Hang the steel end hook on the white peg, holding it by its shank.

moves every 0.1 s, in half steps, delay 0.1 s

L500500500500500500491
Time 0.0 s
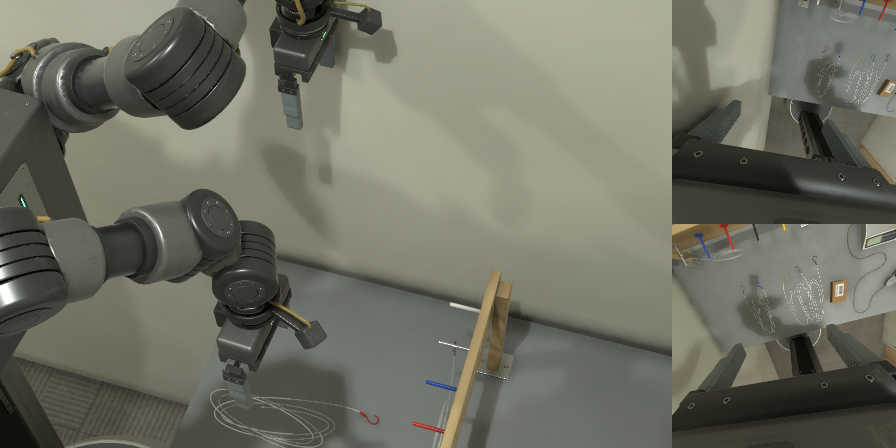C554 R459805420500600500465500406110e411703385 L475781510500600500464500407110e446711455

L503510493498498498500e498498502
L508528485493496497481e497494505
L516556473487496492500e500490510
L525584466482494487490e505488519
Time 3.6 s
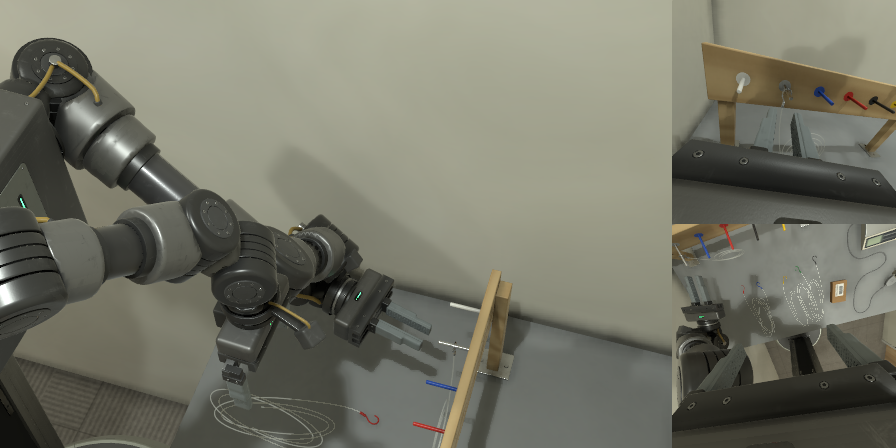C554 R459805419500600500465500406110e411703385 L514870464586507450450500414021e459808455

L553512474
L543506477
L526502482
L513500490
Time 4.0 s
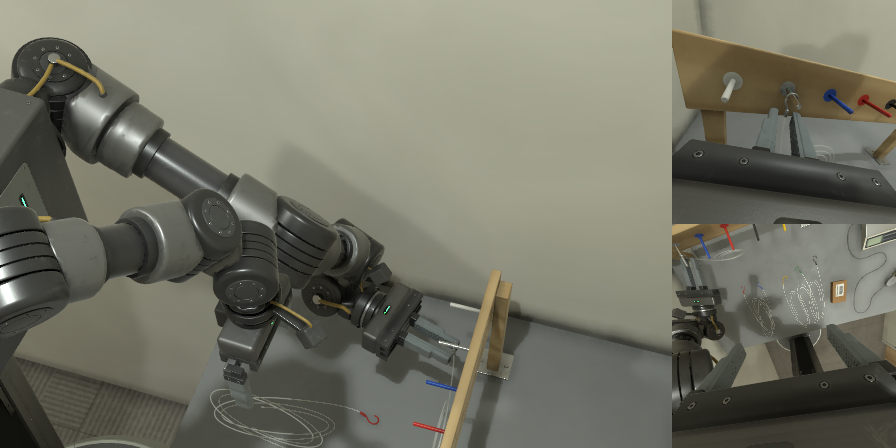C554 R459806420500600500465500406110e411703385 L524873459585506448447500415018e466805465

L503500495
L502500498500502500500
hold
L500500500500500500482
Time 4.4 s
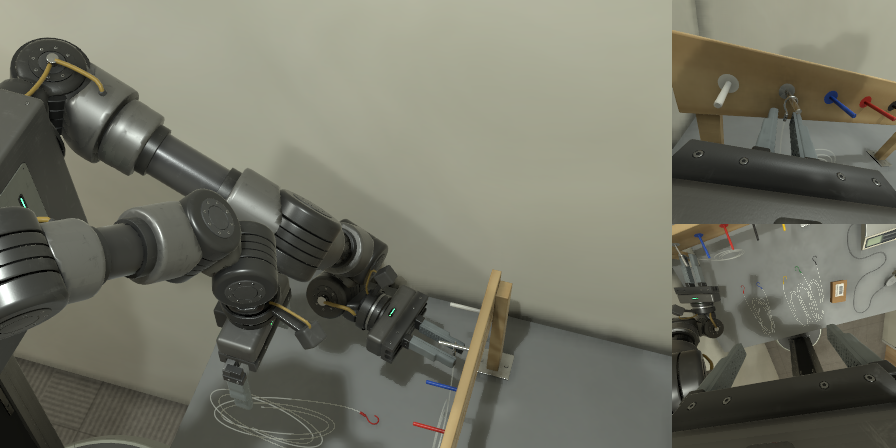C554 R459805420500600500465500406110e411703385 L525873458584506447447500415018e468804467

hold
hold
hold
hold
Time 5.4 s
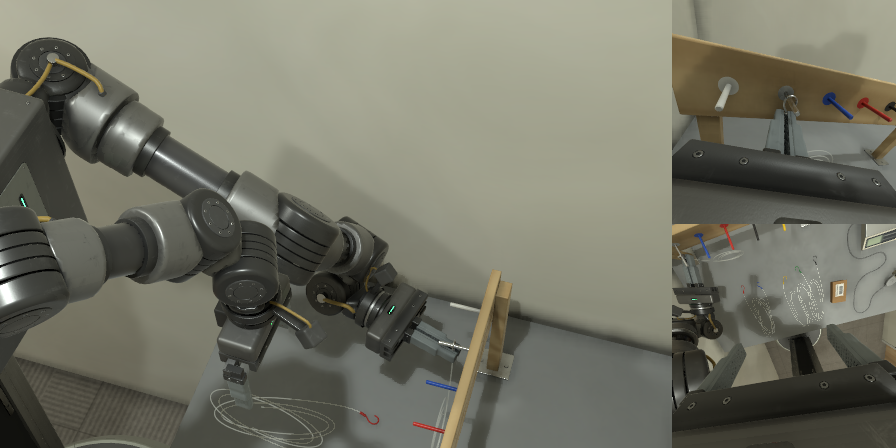C554 R459805420500600500465500406110e411703385 L525872458584507446446500416003e467804465

L463498512e465532467
L470500517e470526476
L482500525500498498500
L496500541500496500500
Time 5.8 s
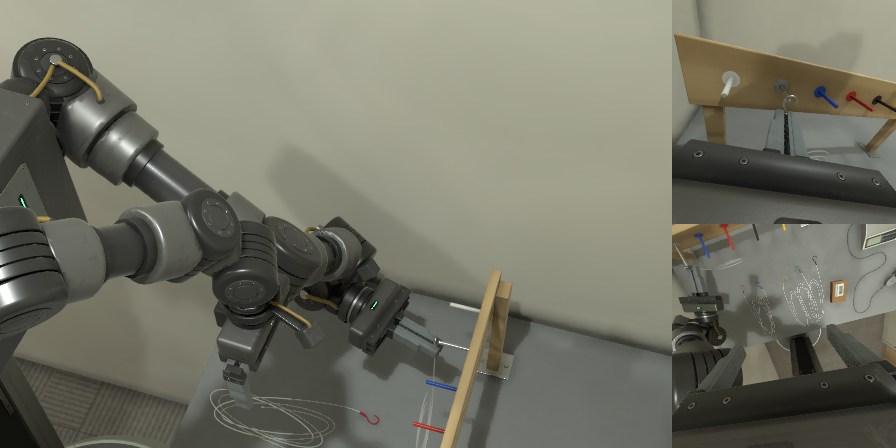C554 R459805419500600500465500406110e411703385 L518871461584508446446500416003e460809459

L508500553500494500500
L518500562500492500500
L521500559
L523498545500494500500
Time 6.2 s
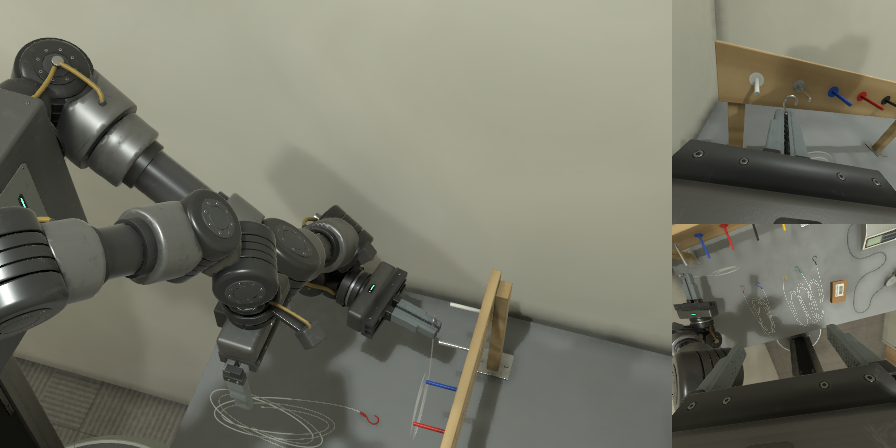C554 R459806420500600500465500406110e411703385 L519872471586508449449500414003e461812462

L519500529
L512498512
hold
hold
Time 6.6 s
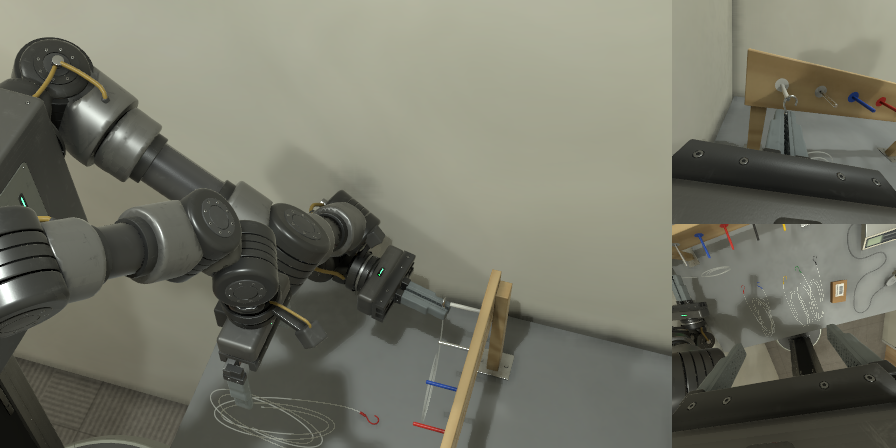C554 R459805420500600500465500406110e411703385 L523871478587507452451500413003e464812468

hold
hold
L506500497
L515500494498500498500
L525500490
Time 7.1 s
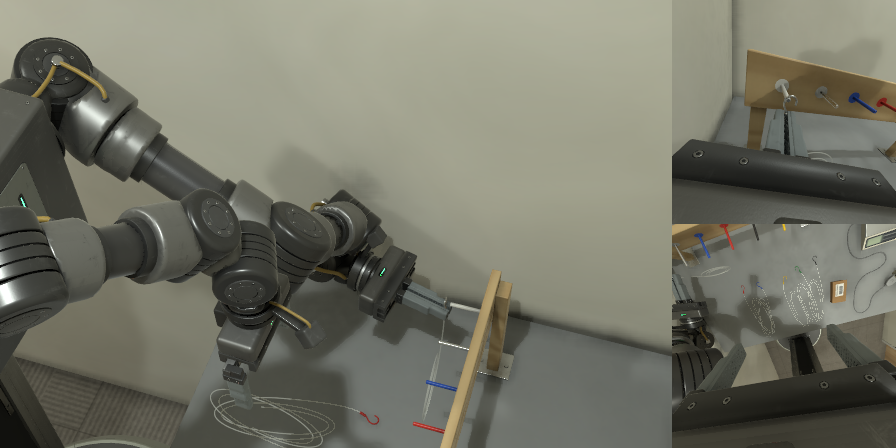C554 R459805420500600500465500406110e411703385 L523871477587507452451500413003e464812468

L529502489
L527500492
L523500494
L516504496
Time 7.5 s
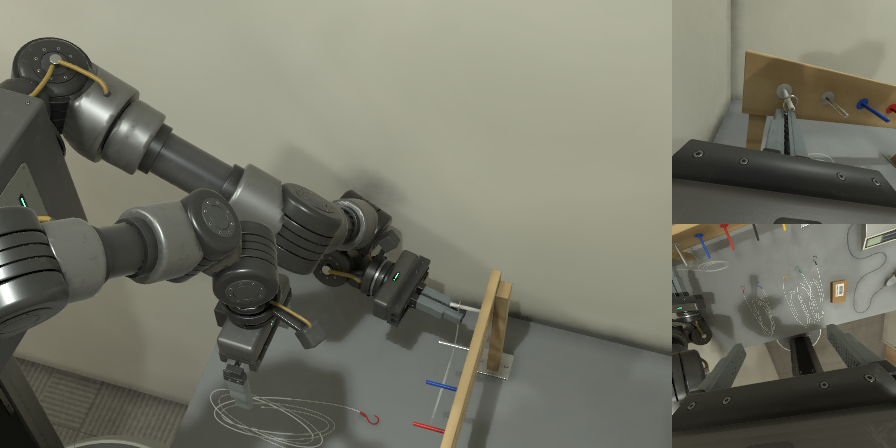C554 R459806420500600500465500406110e411703385 L529872475587506452452500412003e468809473

L509506495
L502506500
hold
L498502500
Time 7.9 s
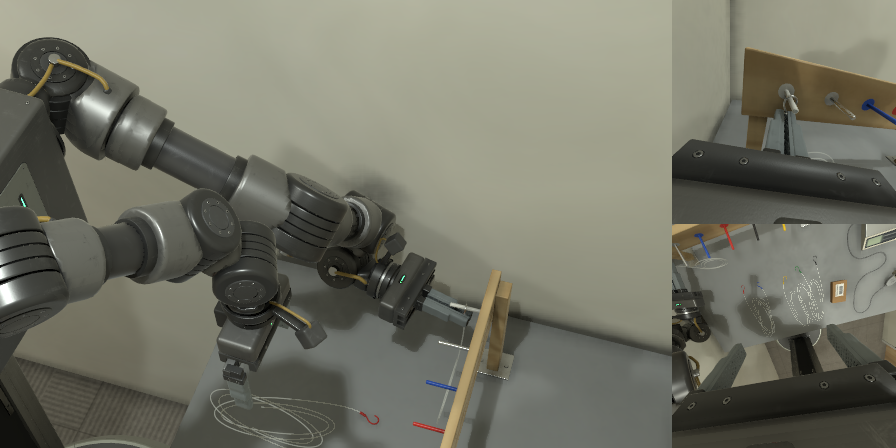C554 R459805420500600500465500406110e411703385 L531873475587506451451500413003e470807477

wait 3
L500500500502500500521
L498502500502500500529
L490502504
L479500509500500502500
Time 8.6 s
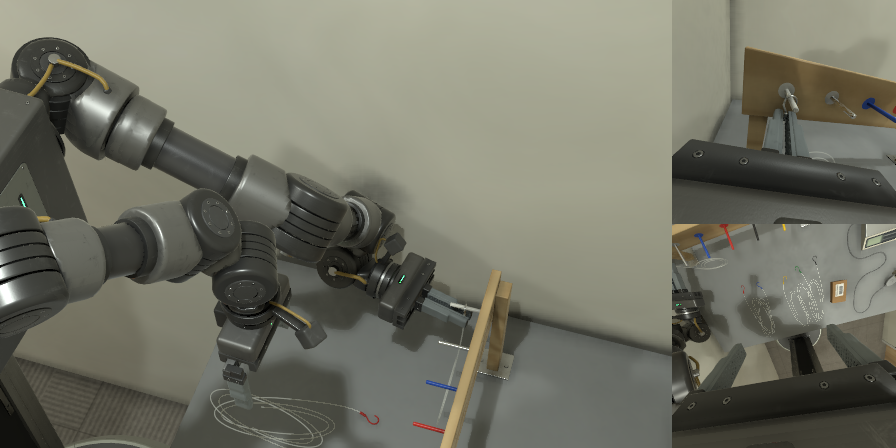C554 R459805420500600500465500406110e411703385 L530873475587507452451500413013e470807477

L462500516
L447498520502498502500
L432496521503494504500e458522436
L430494519503490506500e464508439
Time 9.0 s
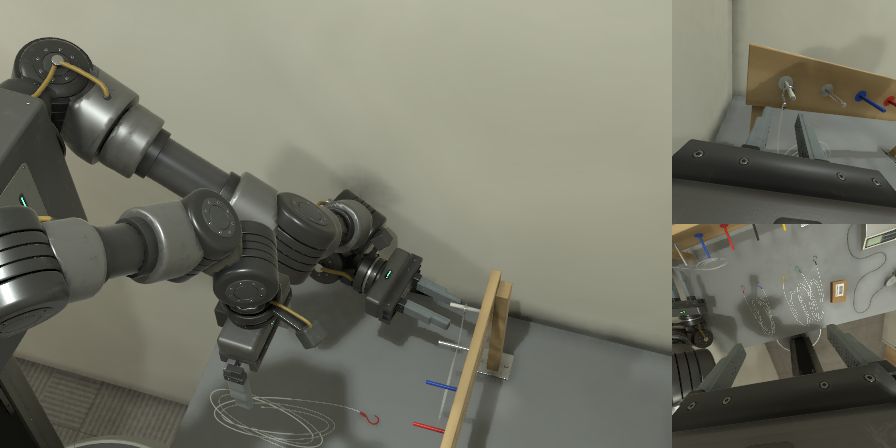C554 R459806420500600500465500406110e411703385 L524873478587509452452500413032e465812470

L440494515503488506500
L457496511503490506500
L477498506
hold
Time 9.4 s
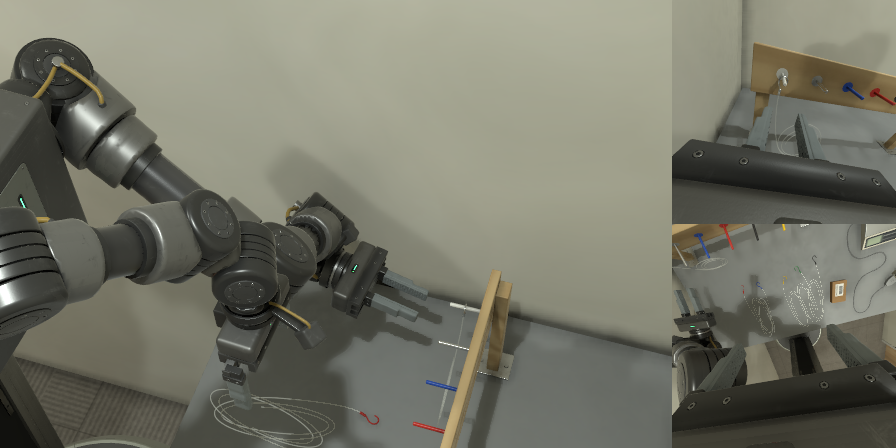C554 R459805419500600500465500406110e411703385 L512872481590513458458500409032e458814460

hold
hold
hold
hold
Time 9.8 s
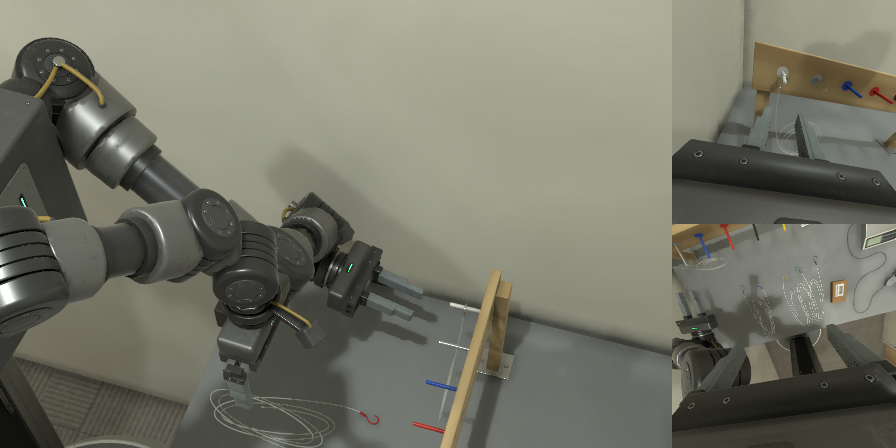C554 R459806420500600500465500406110e411703385 L511872481590514459458500409032e458814459

hold
hold
hold
hold
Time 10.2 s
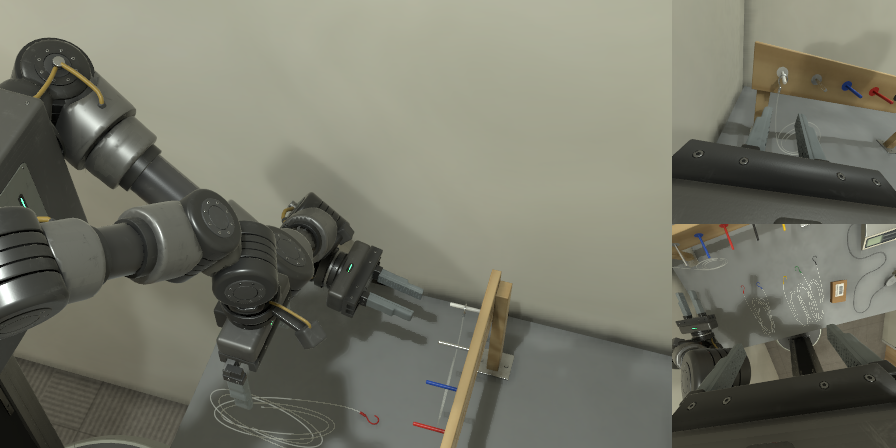C554 R459805420500600500465500406110e411703385 L511872481590514459458500409032e458814459

hold
hold
hold
hold
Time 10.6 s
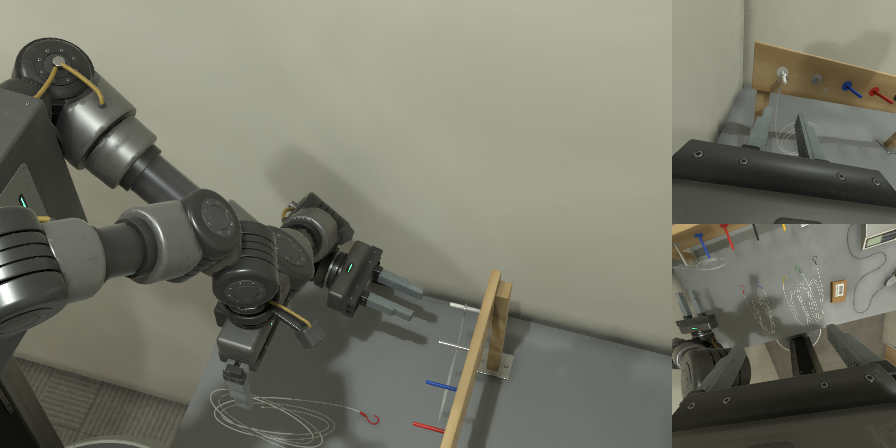C554 R459805420500600500465500406110e411703385 L511872481590514459458500409032e458814459

done
